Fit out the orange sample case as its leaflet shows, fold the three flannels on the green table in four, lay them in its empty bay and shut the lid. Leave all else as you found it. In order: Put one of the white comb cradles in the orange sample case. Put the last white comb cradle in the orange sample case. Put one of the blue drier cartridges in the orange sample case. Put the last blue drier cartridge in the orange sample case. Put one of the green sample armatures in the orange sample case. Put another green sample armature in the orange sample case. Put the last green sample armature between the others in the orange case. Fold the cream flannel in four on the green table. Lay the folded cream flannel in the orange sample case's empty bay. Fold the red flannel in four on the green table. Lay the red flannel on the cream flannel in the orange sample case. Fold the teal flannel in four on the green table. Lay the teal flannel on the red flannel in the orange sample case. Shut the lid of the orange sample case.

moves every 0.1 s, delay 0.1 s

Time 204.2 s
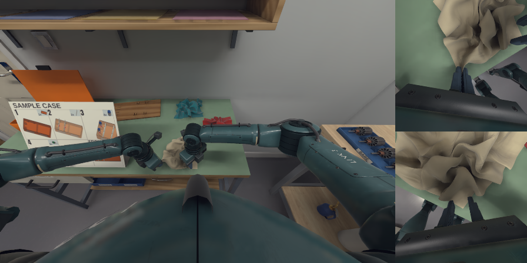C548 R497642326499600502571500570031e568569306 L459639323520596519570500429003e385565278 E500548

R500502501
R500504501
R500506500
R500505500
hold
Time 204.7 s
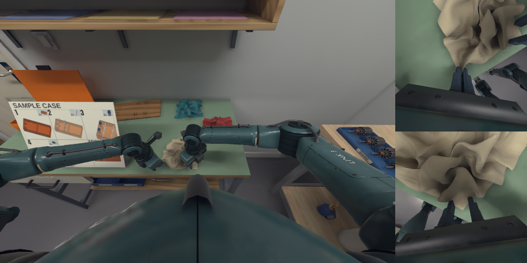C548 R497644326499600501571500570031e567570306 L459639323520596519570500429003e385565278 E500548

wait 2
R500501500
R500502500
hold
R500501500500500500497
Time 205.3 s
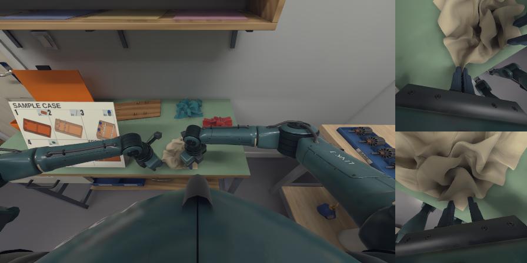C548 R497644326499600502571500570031e567570306 L459639323520596519570500429003e385565278 E500548

R500501500500500500496
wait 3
R500502500
R500502500500500500503
hold
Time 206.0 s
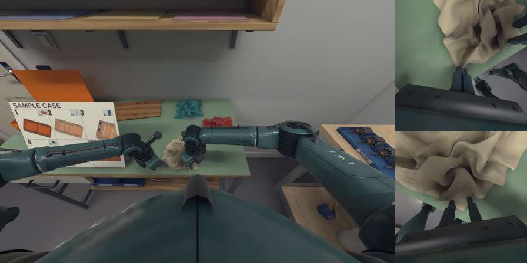C548 R497644326499600502571500570028e567570306 L458639323520596519570500429003e385565278 E500548

hold
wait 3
R500502500500500500496
hold
hold
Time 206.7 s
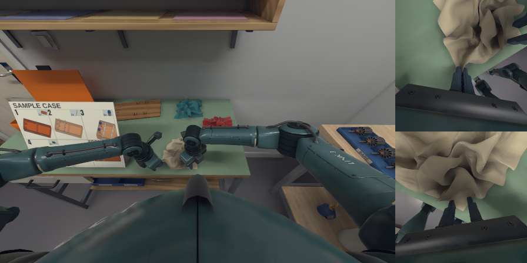C548 R497644326499600502571500570027e567570306 L459639323520596519570500429003e385565278 E500548

R500502500500500500497
R500502500500500500495
hold
R500502500500500500497
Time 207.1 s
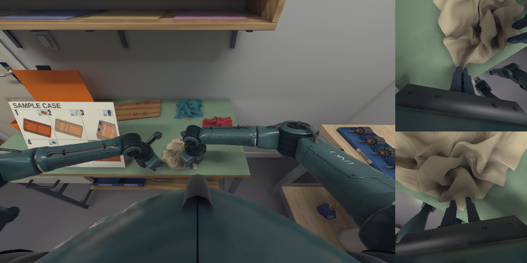C548 R496644326499600502571500570022e567570306 L459639323520596519570500429003e385565278 E500548

hold
R500502500500500500497
hold
hold
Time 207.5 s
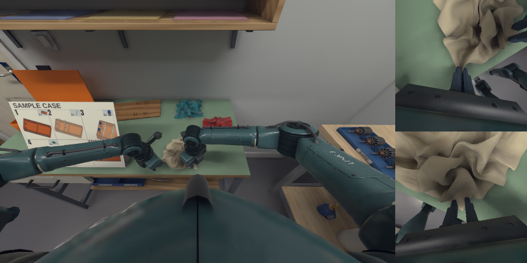C548 R496644326499600502571500570018e567570306 L458639323520596519570500429003e385565278 E500548

hold
R501502500500500500495
hold
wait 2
R500502500500500500493
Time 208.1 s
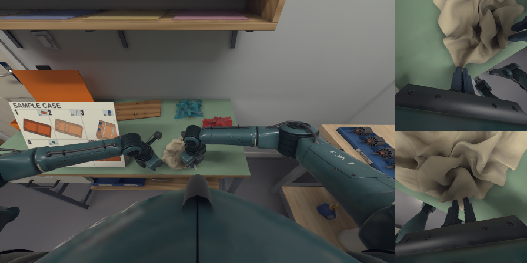C548 R496644326499600502571500570013e567570306 L459639323520596519570500429003e385565278 E500548

R500502500500500500493
hold
R501502500500500500495
hold
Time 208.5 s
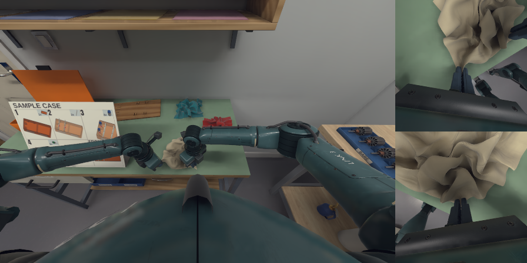C548 R496644326499600502571500570002e567570306 L458639323520596519570500429003e385565278 E500548

hold
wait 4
R500499500
R501495500
R500492500
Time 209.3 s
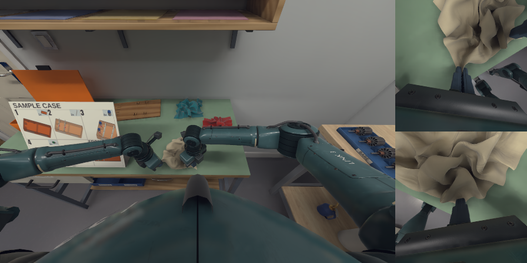C548 R497643326499600502571500570000e567570305 L459639323520596519570500429003e385565278 E500548

R500491500500500500540
R498493502500500500540
R498495503500500500540
R498498502500500500538
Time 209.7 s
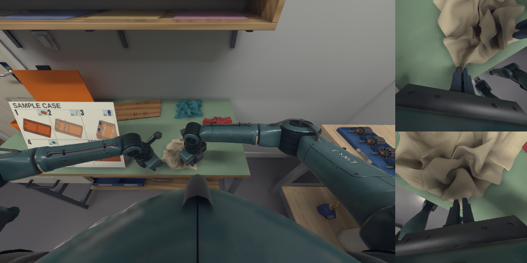C548 R496640326498600502571500570012e568569306 L459639323520596519570500429003e385565278 E500548

hold
hold
R500500500
hold
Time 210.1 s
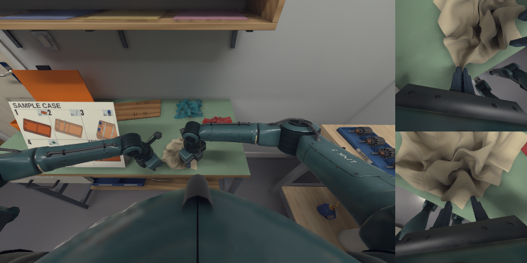C548 R496640326498600502571500570046e567569306 L459639323520596519570500429003e385565278 E500548

hold
R500500500500493500500
R501500500500486499500
R501500501500483499500
R501501501499483500497e499494503
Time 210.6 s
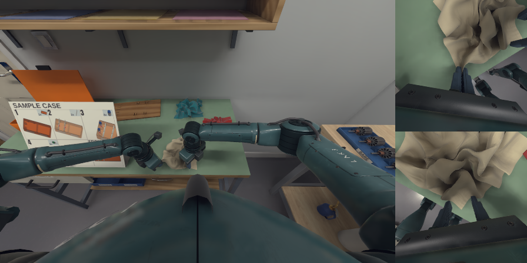C548 R496640326499600502562499579046e567568307 L458639323520596519570500429003e385565278 E500548

R501501501499483500497
R501500501500483500500
R500500500500483499500
R501500500500483499500
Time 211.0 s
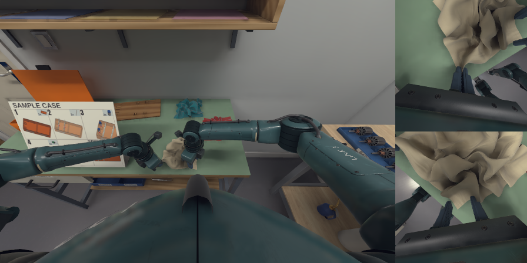C548 R496640327499600501544500590043e567566307 L459639323520596519570500429003e385565278 E500548

R501500500500483500500
R501501501500483500500
R501501501500483500500
R500500500500484500500
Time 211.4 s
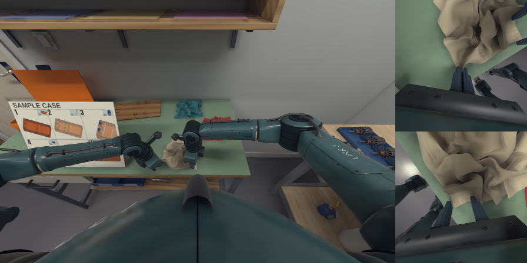C548 R497640327500600500517500599043e566565308 L458639323520596519570500429003e385565278 E500548

R501500500500490500500
R500500500500496499500
hold
R500500500500500500500
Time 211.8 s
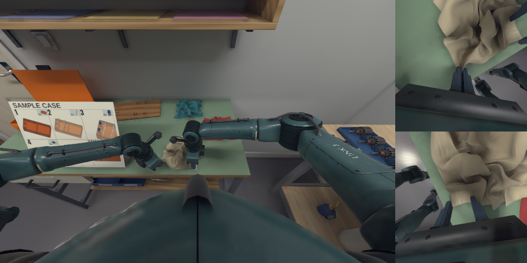C548 R497640327500600500504499600043e566564308 L458639323520596519570500429003e385565278 E500548

hold
R500502500
R500504500
R500505500
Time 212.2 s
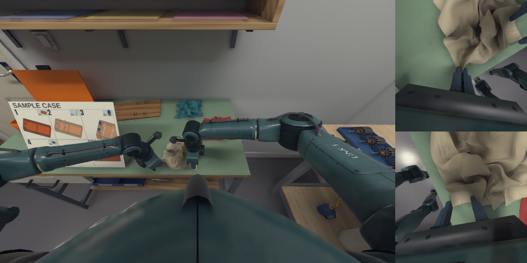C548 R497641327500600500504500600043e566565308 L458639323520596519570500429003e385565278 E500548

R500505500
R500504500
R500504500
R500504500
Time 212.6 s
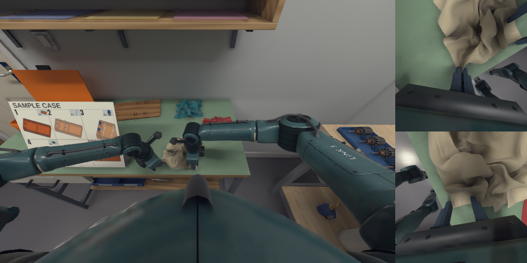C548 R497643327500600500505500600043e566566307 L459639323520596519570500429003e385565278 E500548

R500505500
hold
R500501500500500500497
hold
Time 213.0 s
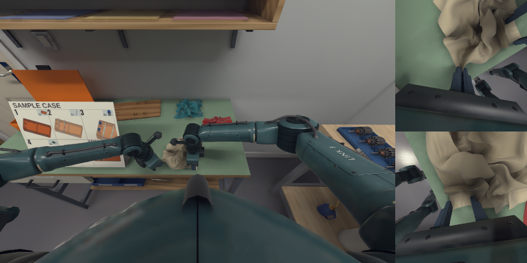C548 R497644327500600501504499600042e566566307 L458639323520596519570500429003e385565278 E500548

hold
hold
hold
R500501500500500500496
hold
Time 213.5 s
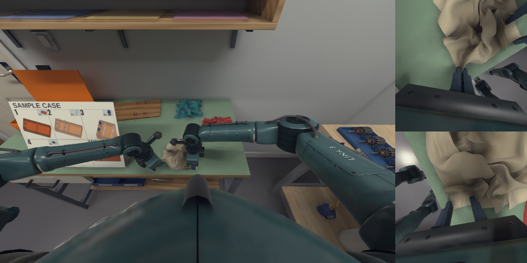C548 R497644327500600501504499600037e566566307 L459639323520596519570500429003e385565278 E500548

R500501500500500500497
hold
R500501500500500500497
hold
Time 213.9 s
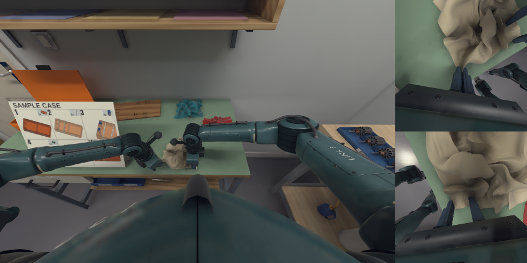C548 R497644327500600501504499600031e566566307 L459639323520596519570500429003e385565278 E500548

hold
hold
R500501500499500500496
hold
R500501499500500500497
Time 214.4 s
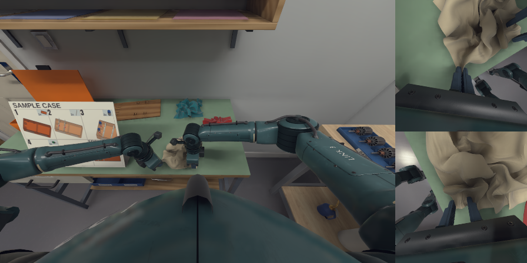C548 R497644327500600500504500600028e565566307 L459639323520596519570500429003e385565278 E500548

hold
R500501500500500500497
hold
hold
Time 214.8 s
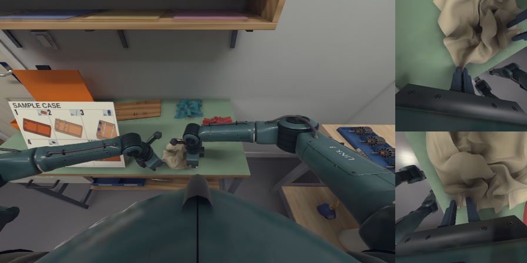C548 R497644327500600500504500600022e565566307 L459639323520596519570500429003e385565278 E500548

hold
R500501500500500500496
hold
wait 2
R500501500500500500495
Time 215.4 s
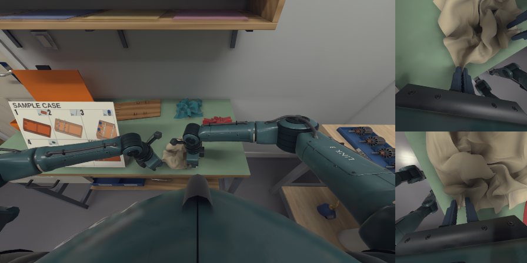C548 R497644327500600500504500600019e565566307 L458639323520596519570500429003e385565278 E500548

hold
hold
hold
R500501500500500500493
R500501500500500500493
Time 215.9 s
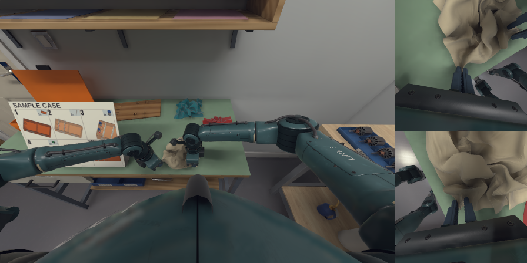C548 R497644327500600501504499600010e565566307 L459639323520596519570500429003e385565278 E500548

hold
hold
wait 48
R503495499500500502500 L501495501500504500500
R507488498500500504500e515492501 L502490501499507500500
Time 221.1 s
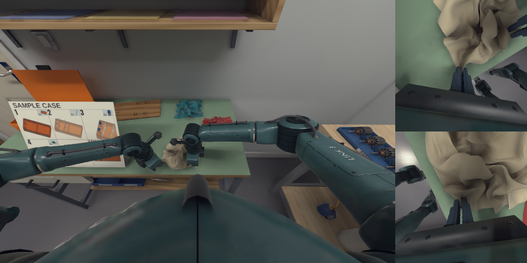C548 R497643327499600501504499600005e567566307 L459638323520596519569500427003e385564278 E500548

R509483499500500504495 L502487501499509501500
R508483499500500504500 L502488501500509501500
R508484498500500504500 L501488501500509500500
R509483499500500504500 L501488502499509500500
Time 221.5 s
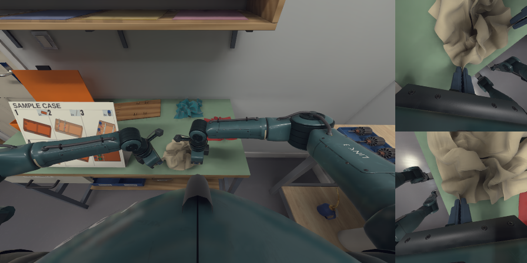C548 R500637327494600501504499600002e572563307 L459634323521596516560500420003e384562279 E500548

R509483499500500504500 L502488502499509501500
R509483499500500505500 L503487501499510501500
R510480497500500505500 L503482499500513500500
R511474496500500505500 L504477498500515500500
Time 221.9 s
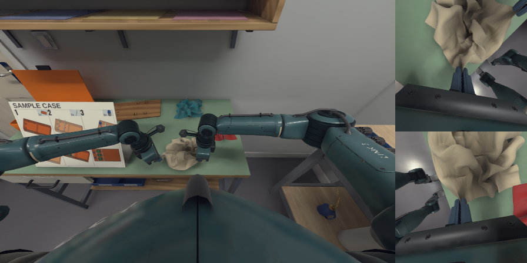C548 R505629326487599501504499600002e583560306 L460627324523597512546500411003e384559280 E500548

R511471496500500504500 L505473498500516500500
R512472496499500504500 L506473498499517500500
R513472496499500505500 L505473498499517500500e500485506
R513472496500500505500e523485492 L505473497500517500500
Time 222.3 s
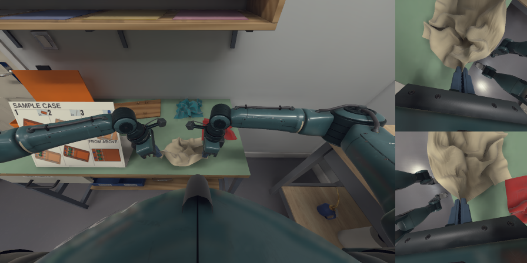C548 R510617324480598501505500600002e592555303 L462616323525597506524500403003e384554282 E500548

R512472495500500505500 L505473497500517500500
R511472496500500504500 L505473497499516500500
R512471496 L505472499499510500500
R513470497 L506470499500504500500
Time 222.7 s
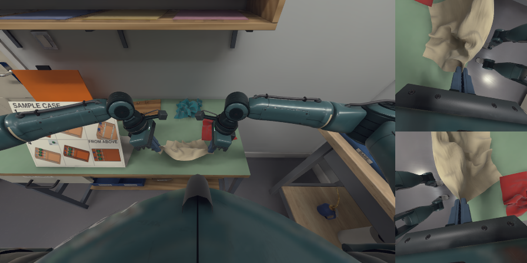C548 R514606323474597502505499600002e599550300 L464606322526597501504500400003e384550284 E500548

R512471497 L506471498
R512471497 L506470498
R512471496 L507470499
R511471497 L507470499
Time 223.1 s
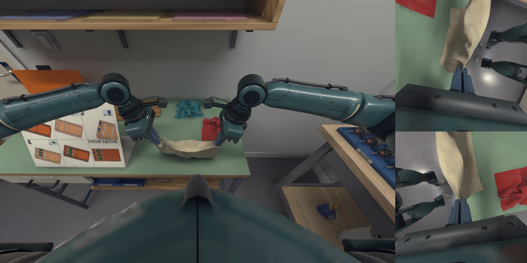C548 R520592321474597502505499600002e605543297 L467592321526597501502500400003e386545287 E500548

R512470497 L506470499
R511473497 L505473498
R507482498 L504483499
L502493500
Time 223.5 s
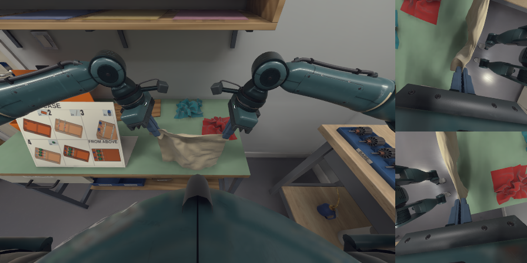C548 R524582320474597502505499600002e608540295 L469582321526597501502500400003e387541289 E500548

hold
hold
hold
hold
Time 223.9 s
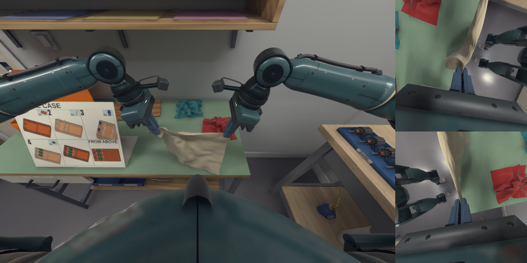C548 R524581320474597502505500600002e608539295 L469581321526597500502500400003e388541289 E500548

hold
hold
hold
hold
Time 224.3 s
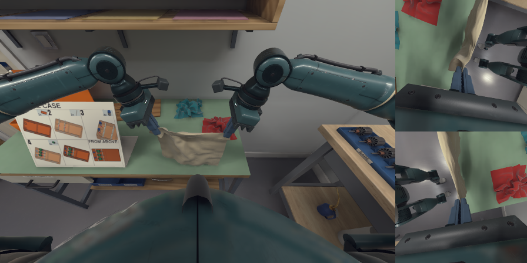C548 R524581320474597502505500600002e608539295 L469581321526597500502500400003e388541289 E500548

hold
hold
hold
hold
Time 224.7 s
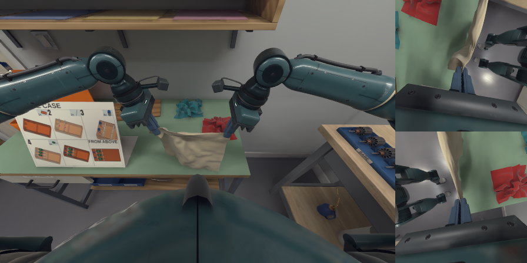C548 R524581320474597502505500600002e608539295 L469581321526597500502500400003e388541289 E500548

hold
hold
hold
hold
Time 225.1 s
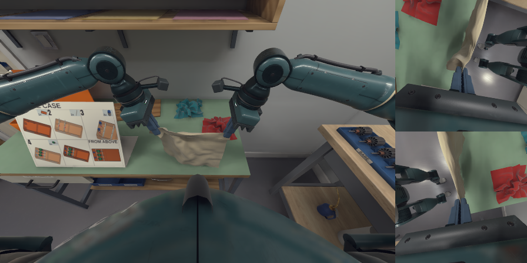C548 R524581320474597502505500600002e608539295 L469581321526597500502500400003e388541289 E500548

hold
hold
hold
hold
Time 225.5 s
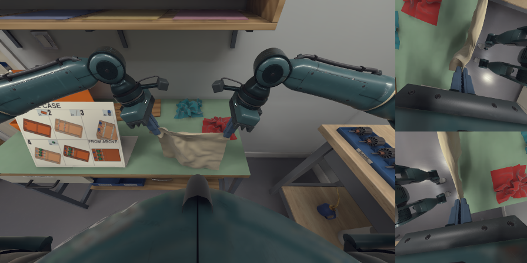C548 R524581320474597502505500600002e608539295 L469581321526597500502500400003e388541289 E500548

hold
hold
hold
hold
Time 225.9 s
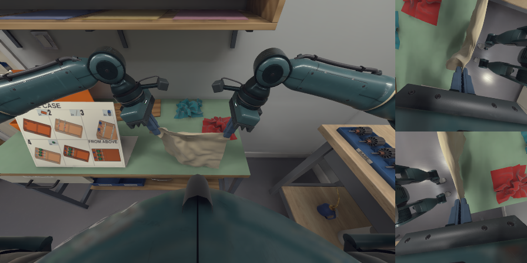C548 R524581320474597502505500600002e608539295 L469581321526597500502500400003e388541289 E500548

hold
hold
hold
hold
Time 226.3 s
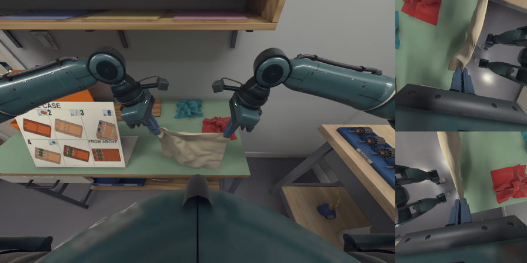C548 R524581320474597502505500600002e608539295 L469581321526597500502500400003e388541289 E500548

R500501494500500498500e500496501 L499501494500500505500
R500502488500500496500e498494501 L499502488500500510500
R500502485500500495500 L499502485500500513500
R501502485499500495500 L499502484500500514500
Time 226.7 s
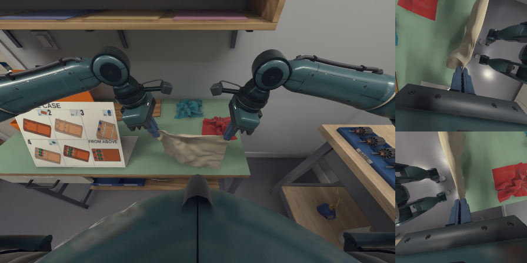C548 R524582317478597502505499600002e608538295 L469582318517599500502500400003e389540291 E500548

R500502485499499495500e498499503 L498502485500500514500e515489513
R500502485500499495500e496495503 L499502485499500513500e516488513
R500502485500500495500e495495504 L499502485499500513500e517492513
R500502485499500495500 L499502485499500513500e518494513
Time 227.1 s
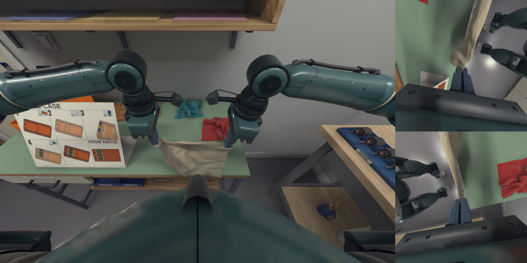C548 R524583310485599501504499600002e605536297 L468583310495600500502500400003e397535297 E500548

R500502485499500495500 L499501485500500514500e520486513
R500502484500500495500 L499501485500500514500e521479512
R500502485500500495500 L499501485500500513500e521477510
R501502486500500495500 L499501486499500512500e520477508
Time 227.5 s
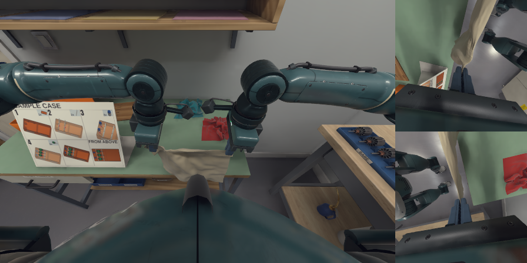C548 R524584304492600501504499600002e602534299 L467584304476597500503500400003e405528302 E500548

R501501491 L499501491499500508500
L499500497500500503500
hold
hold
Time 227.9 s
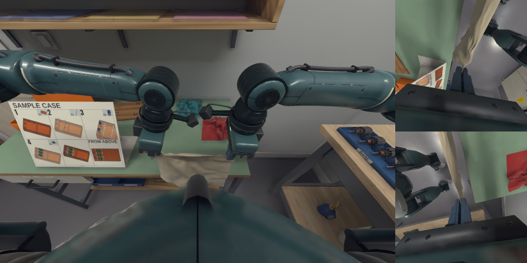C548 R524584301495600501504499600002e601534300 L467584302469595499503500400003e409524303 E500548

hold
hold
hold
L500500500
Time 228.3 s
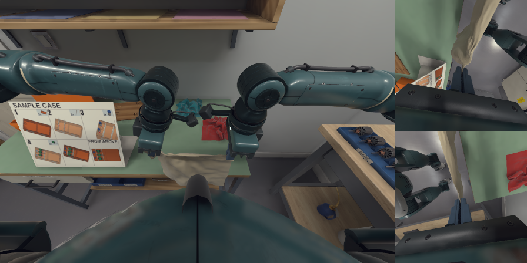C548 R524584301495600501504499600002e601534300 L467584302469595499503500400003e409524303 E500548

hold
hold
hold
hold
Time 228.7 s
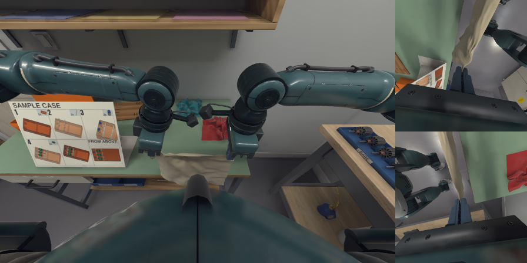C548 R524584301495600501505499600002e601534300 L467584302469595499503500400003e409524303 E500548

hold
hold
hold
hold
